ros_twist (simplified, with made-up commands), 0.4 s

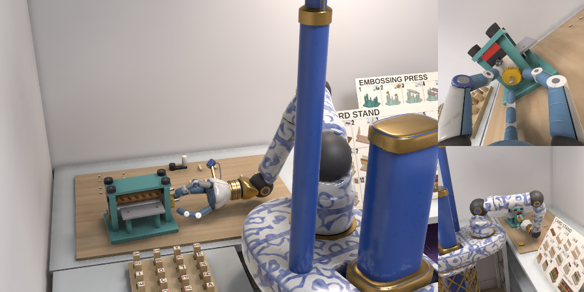R 471 187 73, 19 98 -1, 33 -7 -94, 46, tips 0 -32 146, 27 16 147, -26 15 147. Base. Camera -883 790 935, 80 -43 -43, -48 -88 -1

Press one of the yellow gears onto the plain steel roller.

twist: {linear: {x: 0.007, y: 0.030, z: 0.000}, angular: {x: 0.03, y: -0.01, z: 0.00}}
gripper: {position: 0.047}
thumb: {thumb_x: 0.000, thumb_y: 0.000, thumb_z: 0.000}
index: {index_x: 0.000, index_y: 0.000, index_z: 0.000}
middle: {middle_x: 0.000, middle_y: 0.000, middle_z: 0.000}
cmd_vel: {linear: {x: 0.000, y: 0.000}, angular: {z: 0.000}}
